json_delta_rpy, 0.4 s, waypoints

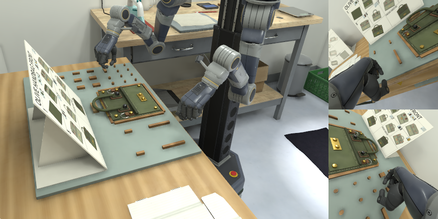R 404 -276 70, 0 -1 -100, 97 26 -1, 7, tips 18 31 107, 18 62 108, 7 44 74, -10 40 66, -21 39 60. L 420 218 61, -1 0 -100, -98 22 1, 7, tips 18 -31 107, 18 -63 108, 7 -43 74, -10 -40 66, -21 -39 59. Base. Camera 1077 736 640, -60 -58 -55, -72 70 4

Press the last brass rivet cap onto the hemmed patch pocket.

{"right": {"position": {"x": 0.0, "y": 0.3, "z": 0.1}, "thumb": {"thumb_x": 0.0, "thumb_y": -0.8, "thumb_z": 0.3}, "index": {"index_x": 0.0, "index_y": -0.6, "index_z": 0.0}, "middle": {"middle_x": 0.0, "middle_y": 0.1, "middle_z": -0.4}, "little": {"little_x": 0.3, "little_y": 0.0, "little_z": 0.1}}, "left": {"position": {"x": -1.5, "y": 53.1, "z": 8.4}, "rotation": {"roll": 0.2, "pitch": 0.1, "yaw": -2.7}, "grip": 0.06, "thumb": {"thumb_x": 0.0, "thumb_y": 0.7, "thumb_z": 0.0}, "index": {"index_x": -0.5, "index_y": 0.2, "index_z": -0.2}, "middle": {"middle_x": 0.0, "middle_y": -0.1, "middle_z": 0.2}, "ring": {"ring_x": -0.1, "ring_y": -0.2, "ring_z": 0.0}, "little": {"little_x": -0.6, "little_y": -0.6, "little_z": -0.3}}, "base": {"forward": -0.1, "left": 0.0, "turn_left": 0.0}}
